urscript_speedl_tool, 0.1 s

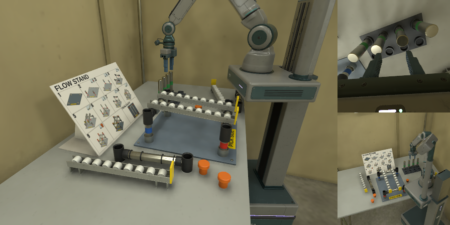R -1 283 1198, -1 100 0, 53 0 85, 50. Base. Camera 1227, 0 43 90, 100 0 0

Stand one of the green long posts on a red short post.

speedl(in_tool([0.051, 0.057, 0.006, 0.00, -0.02, 0.06]), a=5)
rq_move(139)
set_base([0.000, 0.000, 0.00])
